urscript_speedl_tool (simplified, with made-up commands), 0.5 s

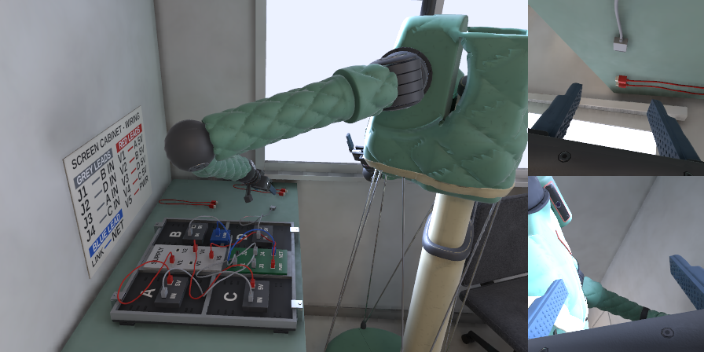R 398 486 1449, -40 -86 -31, -78 14 60, 110. L 11 684 1373, 38 68 62, -86 1 51, 71. Base. Camera 1664, 0 41 91, 100 -1 0

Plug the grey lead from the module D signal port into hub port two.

right: speedl(in_tool([0.000, -0.001, 0.000, 0.00, 0.00, 0.00]), a=5)
right: rq_move(0)
left: speedl(in_tool([0.020, -0.004, 0.071, -0.09, -0.05, -0.08]), a=5)
left: rq_move(183)
set_base([0.000, 0.000, 0.000])
